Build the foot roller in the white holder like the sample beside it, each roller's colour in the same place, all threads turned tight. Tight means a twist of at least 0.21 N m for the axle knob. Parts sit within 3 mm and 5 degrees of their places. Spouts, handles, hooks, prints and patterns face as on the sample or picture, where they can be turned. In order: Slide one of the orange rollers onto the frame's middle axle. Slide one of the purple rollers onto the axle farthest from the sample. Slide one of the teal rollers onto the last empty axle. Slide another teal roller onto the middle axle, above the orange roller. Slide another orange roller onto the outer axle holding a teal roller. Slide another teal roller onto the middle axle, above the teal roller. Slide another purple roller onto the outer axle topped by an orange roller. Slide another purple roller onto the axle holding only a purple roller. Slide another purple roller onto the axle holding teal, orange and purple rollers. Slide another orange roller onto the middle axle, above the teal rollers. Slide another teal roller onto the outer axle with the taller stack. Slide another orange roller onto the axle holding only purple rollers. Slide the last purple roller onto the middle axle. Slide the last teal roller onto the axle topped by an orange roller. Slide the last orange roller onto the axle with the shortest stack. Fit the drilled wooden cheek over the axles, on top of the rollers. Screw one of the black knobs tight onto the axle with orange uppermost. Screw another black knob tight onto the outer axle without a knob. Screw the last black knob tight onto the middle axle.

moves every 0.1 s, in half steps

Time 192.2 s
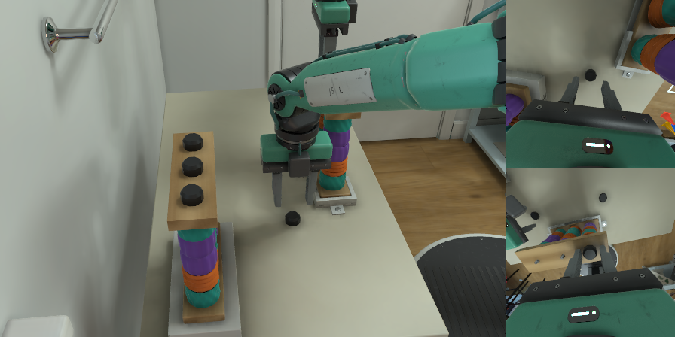C537 R530601470500600501485499599035e566527552 L514642418500600499600500510044e566545353

R502500501500386500500
R502498501500386500500
R502498501500386500500e489530507
R502498501500386500500
R502500500500386500500
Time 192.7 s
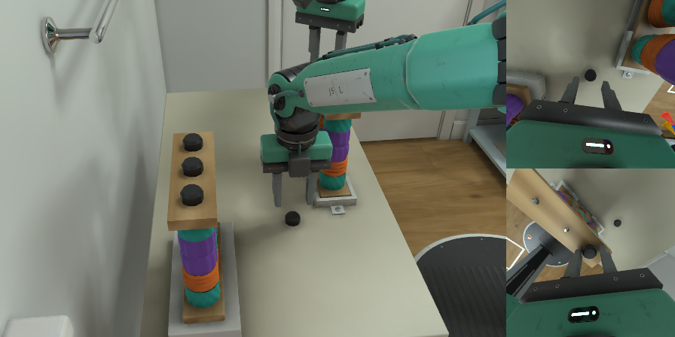C537 R530602470500600501408499539035e563535555 L514642418500600499600500510044e566545353

R500500502500386500500e491528504
R500498502500386498500
R502496501500386498500
R502498501500386500500
R502500501498386500500e493524504
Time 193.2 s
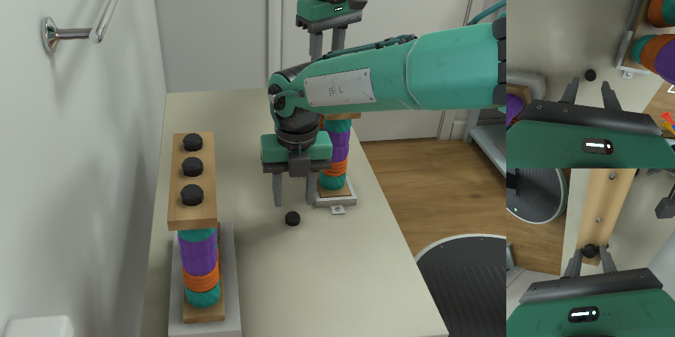C537 R530602470500600501413501450035e561542556 L514642418500600499600500510044e566545353

R502500501500386500500
R502498501500386500500
R502500501500384500500
R500498502500384500500e496518501
R502498501500386500500
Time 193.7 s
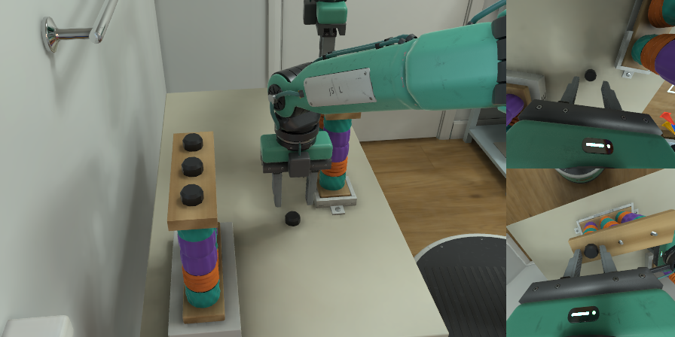C537 R530602470500600501498501400035e559547557 L514642418500600499600500510044e566545353

R502496501500386500500
R502498501500392500500
R502500501500420500500
R502500501500460500465
R502498500500526502500
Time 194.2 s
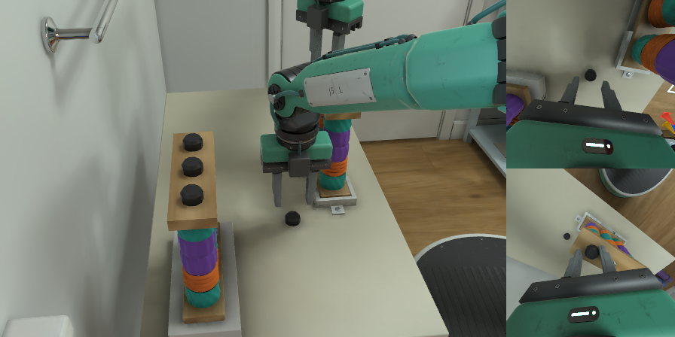C537 R530602470500600501576500434027e559551557 L514642418500600499600500510044e566545353

R500498502500582502500e504482499
R500498502500610500500
R500498502500618500500
R500498502500618500500
R500498502500618500500e503482497
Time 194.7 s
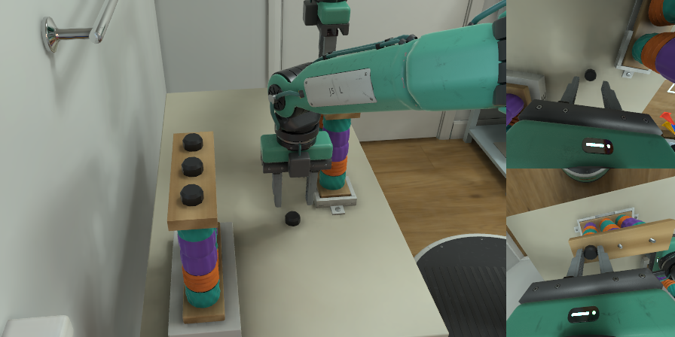C537 R530602470500600501497501400027e559547557 L514642418500600499600500510044e566545353

R500498502500616500500
R502498501500616502500
R503498503500616502500e505478497
R501498504498616500500
R501498504500616500500
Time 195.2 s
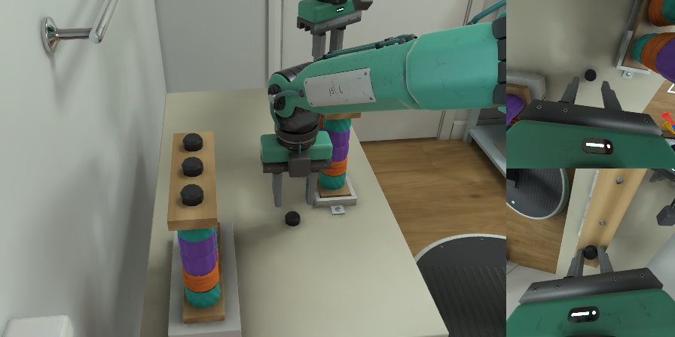C537 R530602470500600501412501452027e561541556 L514642418500600499600500510044e566545353

R501498504500616500500e507474494
R501498504500618502500
R501498504500616502500
R501498504500616500500
R503498503502616500500e509470487
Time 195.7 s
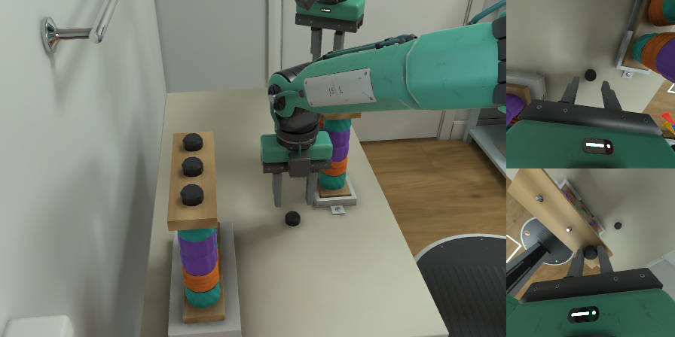C537 R530602470500600500414500551027e563535555 L514642418500600499600500510044e566545353

R503498503502616500500
R502498501502616500500
R502498501500616500500
R504498501500616500500e512466483
R504498501502616500500
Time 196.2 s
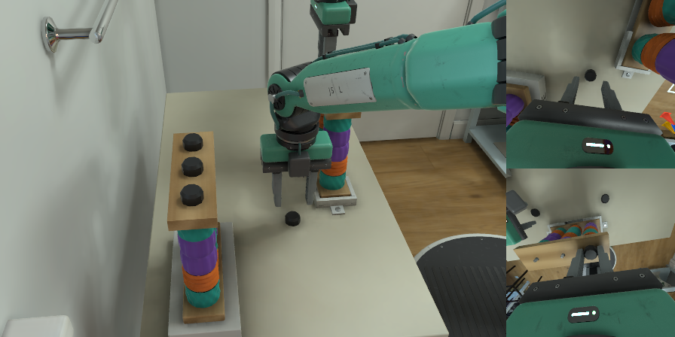C537 R530602470500600501490499599027e566526552 L514642418500600499600500509044e566545353

R504498501502616500500
R502498501502616500500
R502498500502616500500
R502498500502616500500
R502498500502616500500e517462469
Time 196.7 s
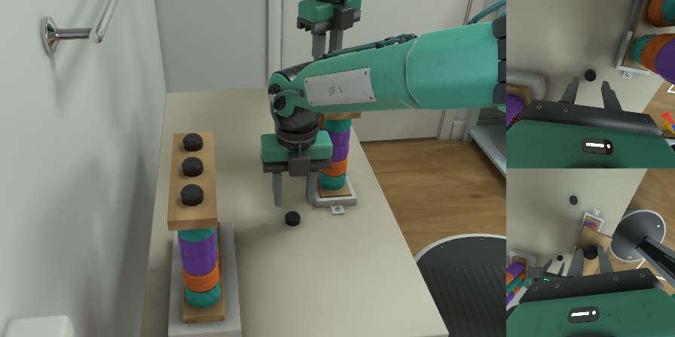C537 R530602470500600500586500550027e570517548 L514642418500600499600500509044e566545353

R504498499502616500500
R504498499502608500500
R502498500502570500500
R502498500500528500500
hold
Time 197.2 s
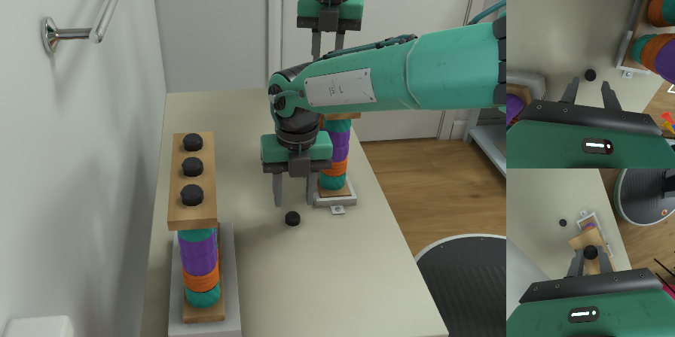C537 R530601470500600501598500480027e574510542 L514642418500600499600500510044e566545353

hold
R502498500500452500510 L502514501
R502498500500406500508 L502532501e490534500
R500500502500386498500 L502544500500498500500e489550497
R499498502498384499500 L502540500
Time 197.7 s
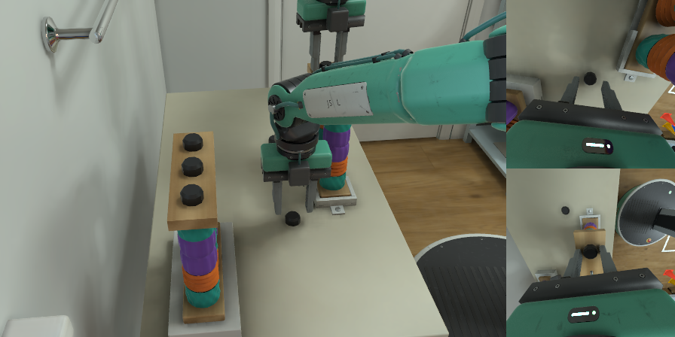C537 R530602470500600501595500532035e571515546 L514647418500600499600500510044e565550352

R500498502498384500500 L502526501
R503496503498384500500 L502512501500500500460
R505498503500384500500e483536514 L502504501500500500460
R502498501500386500500 L500500502500500500464
R502500500500386500500
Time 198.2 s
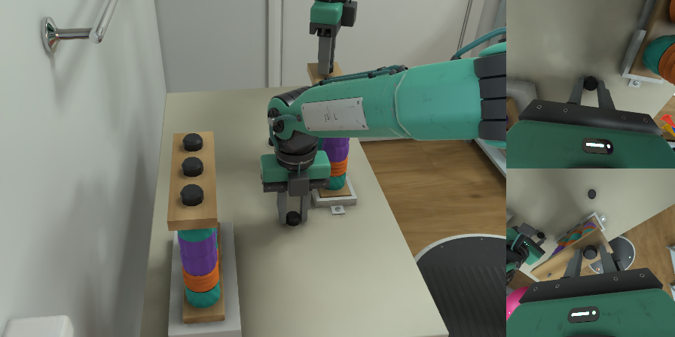C537 R530602470500600501521499598035e567525551 L514652418500600499599500511027e564553353

R500500502500384500500
R500500502500384500500 L502500501
R502498501498384500500e488530509
R502498501498386500500
R502498501500384500500
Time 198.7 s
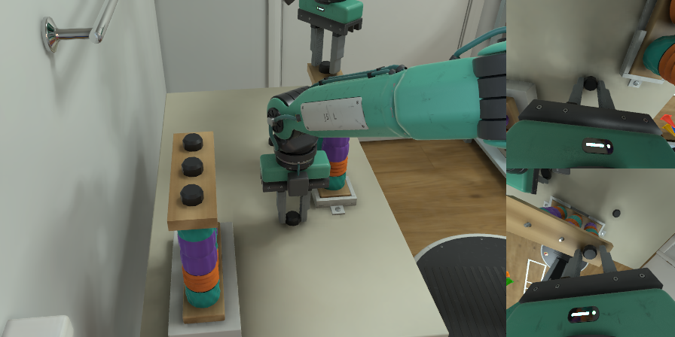C537 R530602470500600501427499568035e563533555 L514652418500600499599500510027e564553353

R502500501500384500500
R500498502500384500500e491530504
R502498501500386500500
R502498501500386500500
R502500501500384500500e493526504
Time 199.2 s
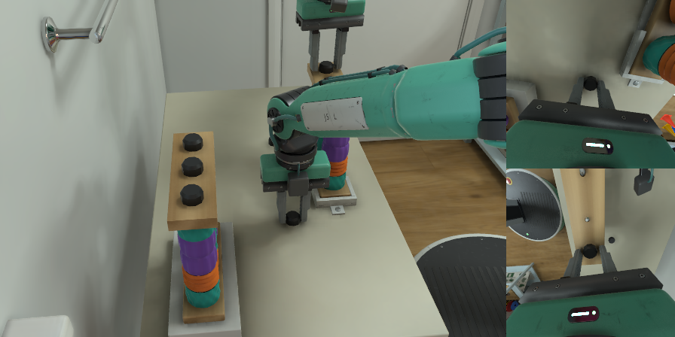C537 R530602470500600501404500472035e561541556 L514652418500600499599500510027e564553353

R500498502500384500500
R502498501500384500500
R502498501500384500500
R502500501500384500500e494522499
R502498500500390500500
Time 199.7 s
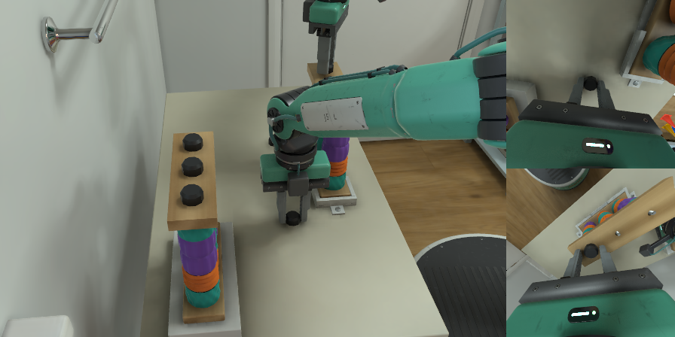C537 R530602470500600501466501406035e560546557 L514652418500600499599500510027e564553353

R500498502500420500500
R500500502500460500465
R502498501500522500500
R502500501500576500500e503484495
R502500501500604500500
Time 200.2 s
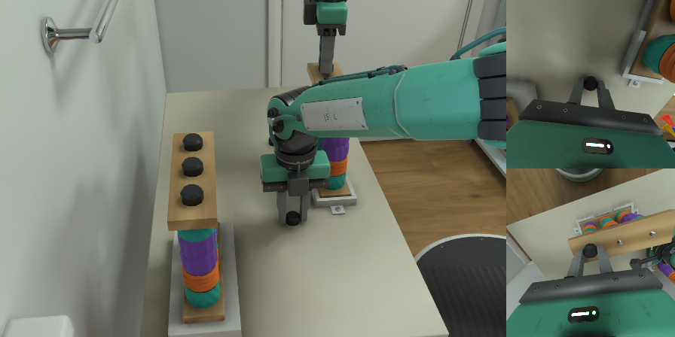C537 R530602470500600501489501401026e560547557 L514652418500600499599500510027e564553353

R502500501500610500500
R502500501500610500500
R502500500500610500500
R502500500500610500500e504478493
R502500500500610500500
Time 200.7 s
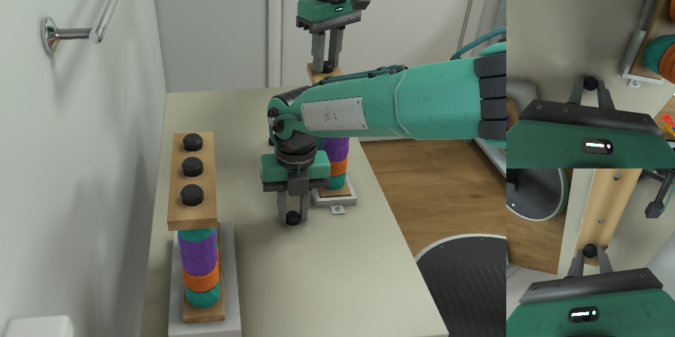C537 R530602470500600501411500454026e561542556 L514652418500600499599500510027e564553353

R501500498500610500500
R501500498500608500500
R501500498500608500500e506476492
R502500500500610500500
R502500500500610500500
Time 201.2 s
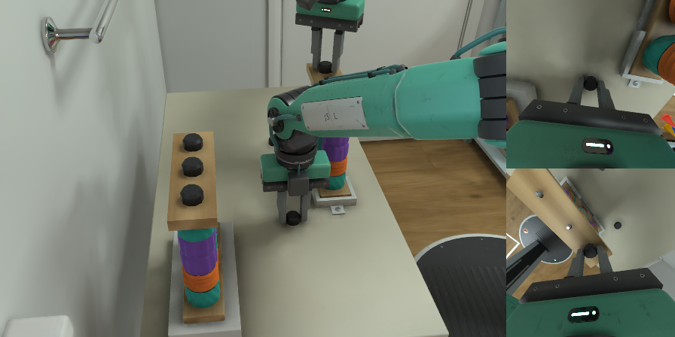C537 R530602470500600501412500548026e563535555 L514652418500600499599500510027e564553353

R502500500500608502500
R500500500500608502500e510472489
R500500500500610502500
R500500500500610502500
R500500500500606502500
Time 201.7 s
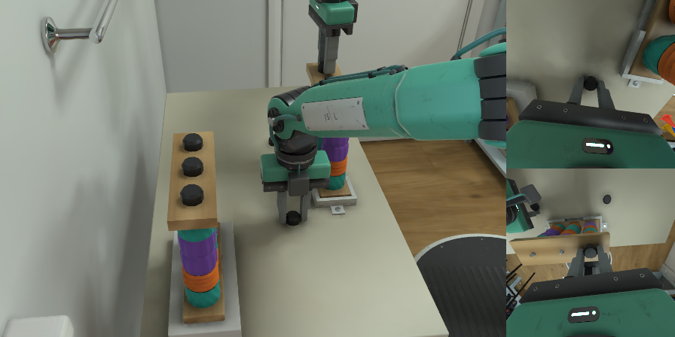C537 R530602470500600501490499600026e565528553 L514652418500600499599500510027e564553353

R500500502500592500500
R500500502500576500500e507478488
R500500502500570502500
R500500502500564502500
R502498501500542500500
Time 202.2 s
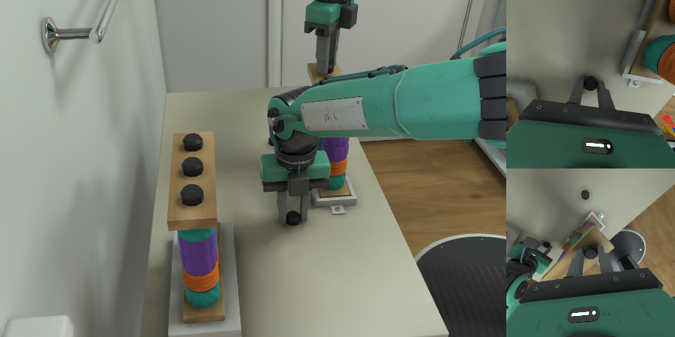C537 R530602470500600501555499584027e568522550 L514652418500600499599500510027e564553353

hold
hold
hold
R500498502500502500517 L502484500
R500496502 L502466500
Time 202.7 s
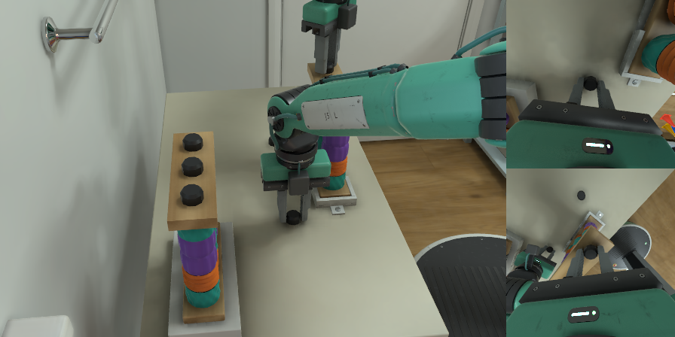C537 R530602470500600501560499580028e568521550 L514651418500600499599500510027e564553353

R500482502 L503434503
R499470504 L505410505
R478476518500496502500 L506392507e519450493
R452498532500494500500 L508390508e518448498
R434530543500492500500 L509392510e518450500
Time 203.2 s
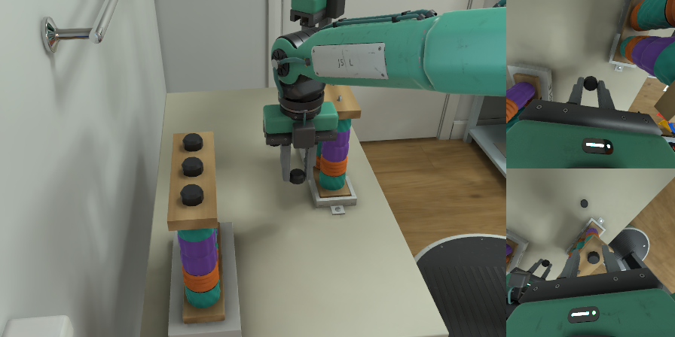C537 R523599474500600501559499581044e568522551 L515626419500600499599500511027e569542350

R429558546500490500500 L511394512e518456500
R438580540500490500500 L514392515500502500500e519456502
R449590535499490502500 L519392518e518454506
R463598526499490502500 L529400526
R474604521500490502500 L537414534
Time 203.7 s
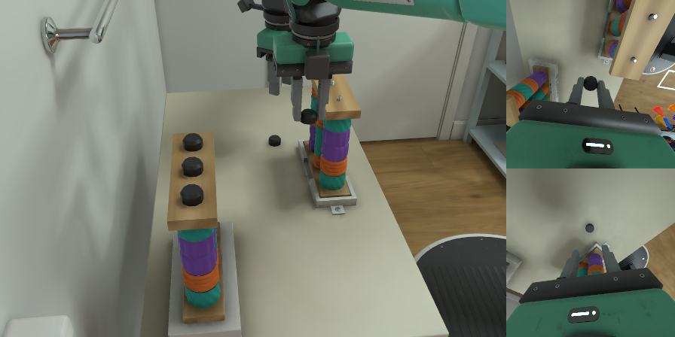C537 R509621483500600501551499586044e562536554 L520599424499600500600501510027e574530350

R484606512500490502500 L549450550
R489598507500492502500 L557484556
R495578503500494500500 L551504549
R500550502498496500500 L535506535
R502522500 L519504518
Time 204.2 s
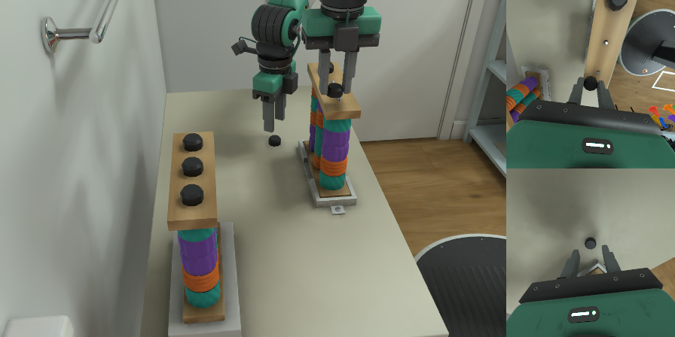C537 R507642485500600501545499589044e558549552 L531596435500600499600500510027e574525354

R502506501500498502500e499502496
Re498498492
hold
hold
hold
L509498510
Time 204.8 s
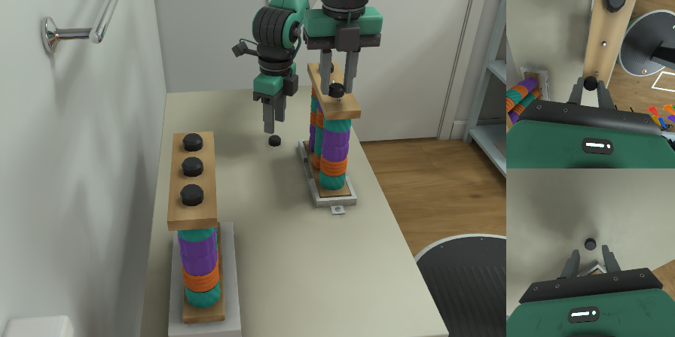C537 R507642485499600501545499589044e558549552 L531596435500600500600500510027e574525355

L517498520
L517500520e494492518
L512504514
L505508505
L502512501
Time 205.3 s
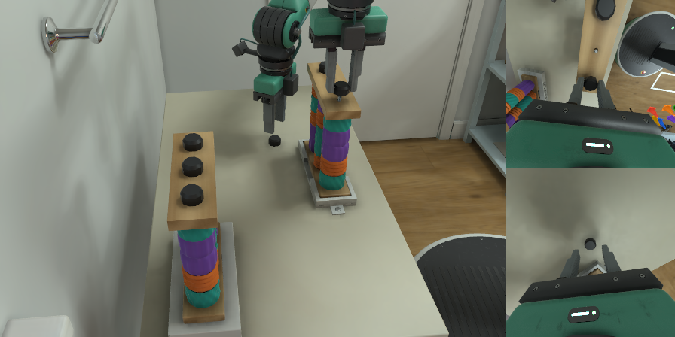C537 R507642485499600501545499589044e558549552 L533598439500600499600500510027e573523357

R502498500 L502512500
L502510500
hold
hold
hold
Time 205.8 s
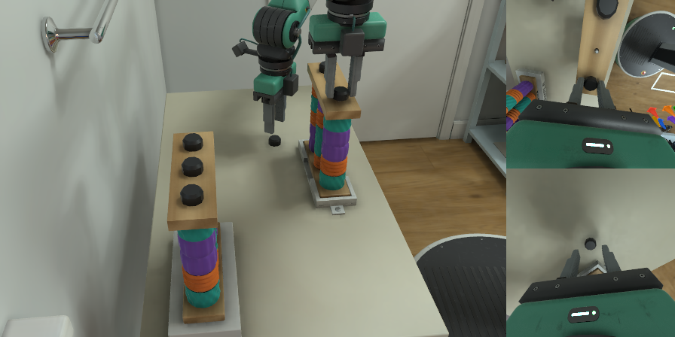C537 R507642485499600501545499589044e558548552 L533600439500600500600500510027e573524357

L502502501500516500500
L502506501500536500500
L502506501500568500500
L502502501500594500500e489524497
L502502501500608500500
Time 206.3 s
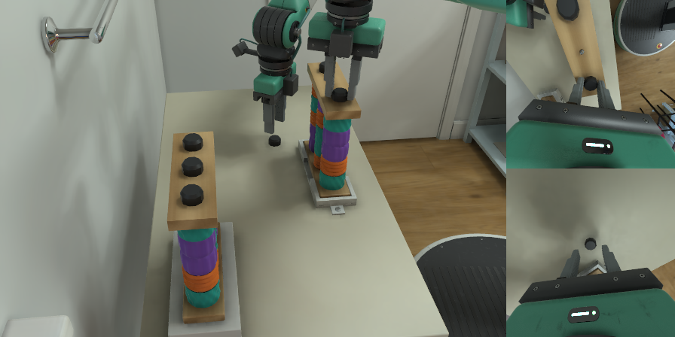C537 R507642485499600501545499589044e558548552 L533600439500600500594500467027e571528356

L502502501500612500500
L502502501500614500500e488530495
L502502501500614500500
L502502501500614500500
L502502501500612500500e491526496
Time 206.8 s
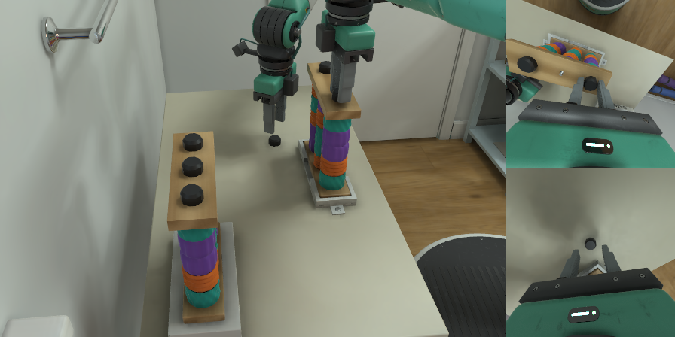C537 R507642485499600501545499589044e558549552 L533601439500600500513500401027e569535354

L502502501500612500500
L502502501500614500500
L502502501500614500500e492522500
L502502501500612500500
L502502501500612500500
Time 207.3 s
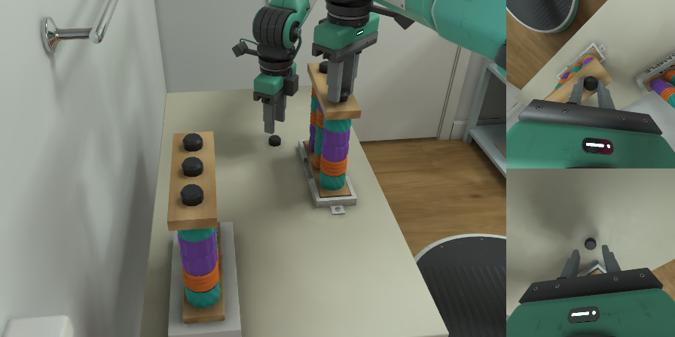C537 R507642485499600501545499589044e558549552 L533601439499600500424499435027e568540353

L502502501500612500500e492524500
L502502501500614500500
L502502501498614500500
L502502501498614500500e492520502
L502502501500612500500
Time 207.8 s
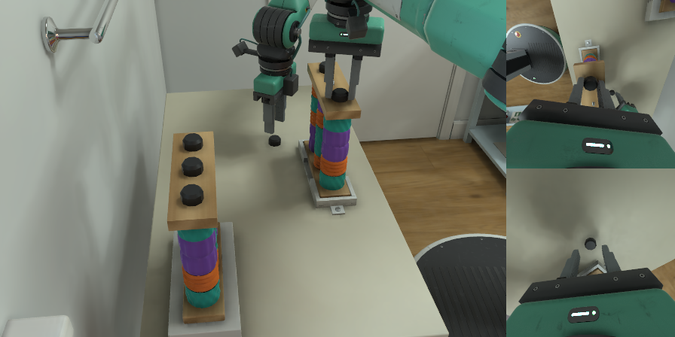C537 R507642485499600501545499589044e558549552 L533601438499600499405500530027e566546352

L502502501500612500500e494516501
L502502501500612500500
L504502501500614500500
L504502501500612500500e493518506
L502502501498614500500
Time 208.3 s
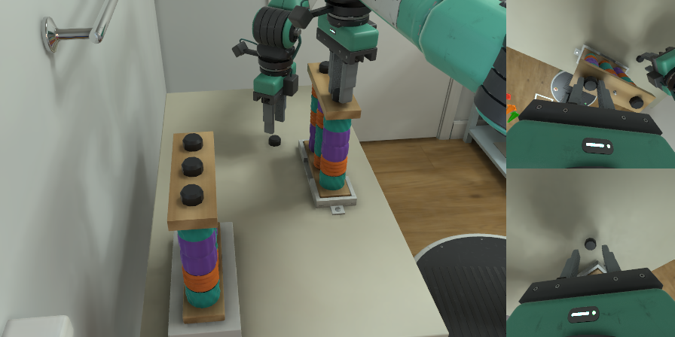C537 R507642485499600501545499589044e558549552 L533601438500600500463500593027e565550352

L502502501498614500500
L504502501500612500500e495516503
L504502501500612500500
L504502501498612500500
L502502501498606500500e494512508
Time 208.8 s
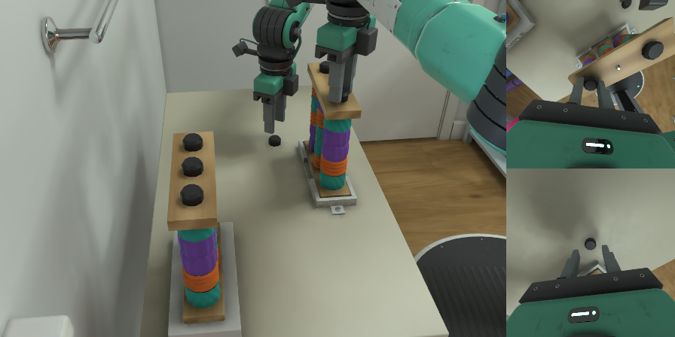C537 R507642485499600501545499589044e558548552 L533601439499600500566501575027e564554351

L502502501498568500500
L502502501498528500500
hold
hold
L502498501500500500500
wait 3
